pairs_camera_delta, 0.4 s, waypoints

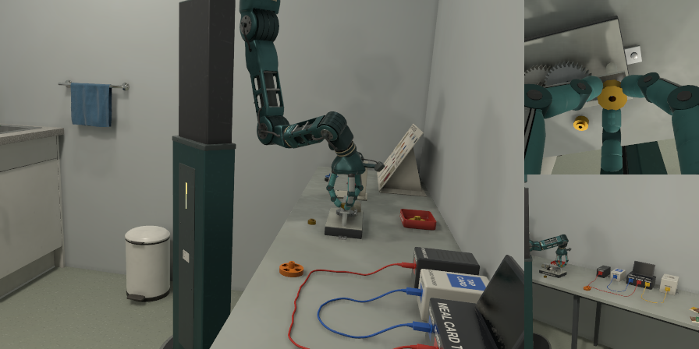R 248 86 1360, -2 98 20, -83 9 -56, 21, tips 0 -18 152, 16 9 153, -17 10 152. Base. Camera 453, 4 -98 -21

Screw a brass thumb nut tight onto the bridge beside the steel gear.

position x=+0 y=+3 z=+1 rotation rx=+0.1 ry=+10.9 rz=+3.2 grip=-15 thumb thumb_x=+0 thumb_y=+10 thumb_z=-5 index index_x=-14 index_y=-9 index_z=-8 middle middle_x=+13 middle_y=-7 middle_z=-7 | base forward=+0 left=+0 turn_left=+0.0
